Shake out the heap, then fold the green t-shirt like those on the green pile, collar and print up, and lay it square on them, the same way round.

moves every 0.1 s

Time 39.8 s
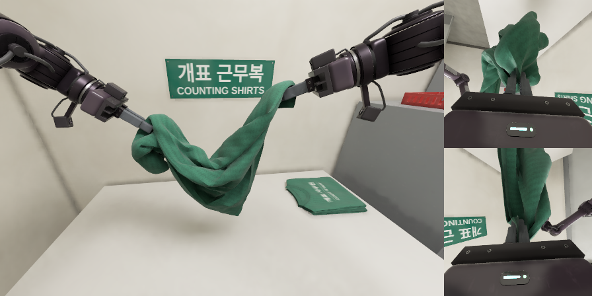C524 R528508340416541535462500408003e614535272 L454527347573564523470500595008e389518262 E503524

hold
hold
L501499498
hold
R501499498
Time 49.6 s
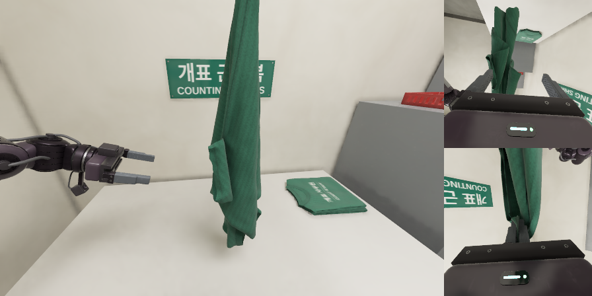C524 R514452347420531551446500416003e572493263 L451555343590535528470500595108e372552247 E503524

hold
hold
hold
hold
hold
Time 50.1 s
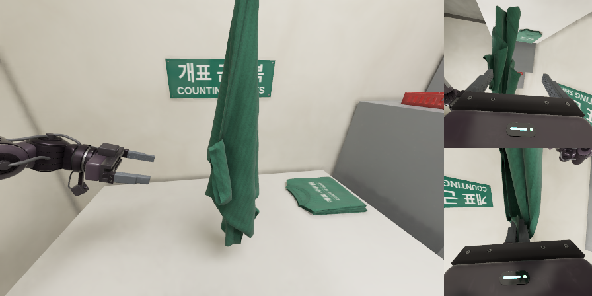C524 R514452347420531551446500416003e572493263 L451555343590535528470500595108e372552247 E503524

hold
hold
hold
hold
hold
hold
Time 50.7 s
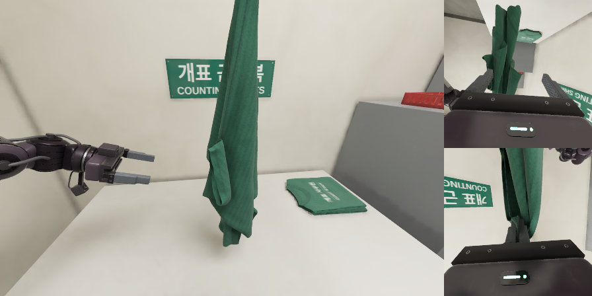C524 R514452347420531551446500416003e572493263 L451555343590535528470500595108e372552247 E503524

hold
hold
hold
hold
hold
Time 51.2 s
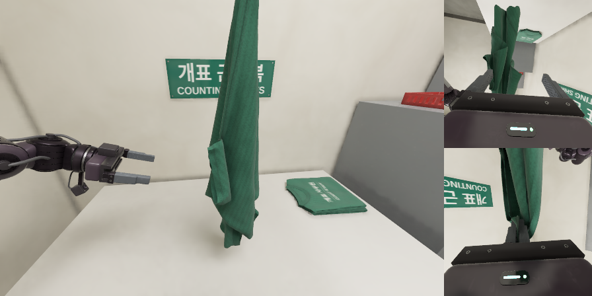C524 R514452347420531551446500416003e572493263 L451555343590535528470500595108e372552247 E503524

hold
hold
hold
hold
hold
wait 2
